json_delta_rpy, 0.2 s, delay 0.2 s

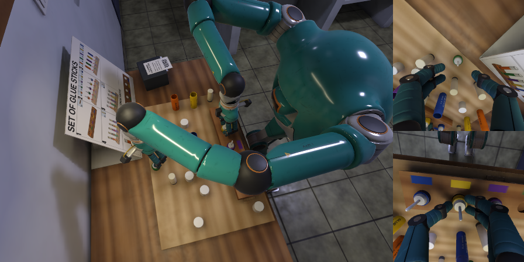R 355 1 58, -1 1 -100, -17 98 1, 22, tips 0 -19 145, 12 19 146, -12 20 146. L 642 84 113, 1 0 -100, 64 -77 0, 49, tips 0 34 146, 12 -33 147, -12 -32 147. Base. Camera 545 392 780, -9 -48 -87, -98 22 -1

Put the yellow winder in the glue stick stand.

{"right": {"position": {"x": 0.4, "y": 0.7, "z": -2.0}, "grip": 0.06}}
